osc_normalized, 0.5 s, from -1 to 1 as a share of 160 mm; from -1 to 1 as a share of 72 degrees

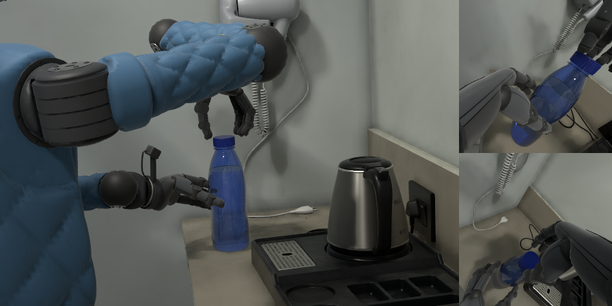R 567 -81 249, 0 0 -100, 85 -52 0, 49, tips 17 15 124, 27 80 125, 6 81 125, -16 82 121. L 547 -64 112, 63 -68 -38, -74 -68 0, 72, tips 17 -4 126, 28 -91 126, 6 -95 124, -17 -98 121. Camera -579 -1041 483, 76 63 -19, 63 -78 -7

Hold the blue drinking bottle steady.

[0.001, 0.001, -0.082, 0.000, 0.000, 0.000, -0.10, 0.000, 0.000, 0.000, 0.000, 0.000, 0.000, 0.000, 0.000, 0.000, 0.000, 0.000, 0.000, 0.107, -0.110, -0.059, 0.000, 0.000, 0.000, -0.83, 0.001, 0.116, -0.020, 0.009, -0.079, -0.008, 0.000, -0.034, 0.000, 0.000, 0.000, 0.000]
